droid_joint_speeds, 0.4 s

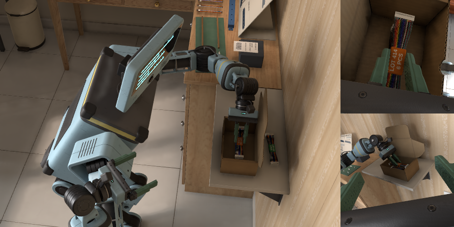R joints 61 59 70 134 -55 96 25, 230 -367 314, 75 65 -7, 65 -76 -6, 110. L joints 117 24 -72 87 -74 72 -29, 549 -16 76, -1 -64 -77, -100 2 0, 23. Torso joints 373. Base. Camera 394 -1141 1417, -7 67 -74, 99 11 1

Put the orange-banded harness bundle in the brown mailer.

[0.00, 0.00, 0.00, 0.00, 0.00, 0.00, 0.00, 0.00, -0.08, 0.01, -0.03, 0.02, -0.05, -0.06, -0.03, 1.00, 0.000, 0.000, 0.000, 0.000]
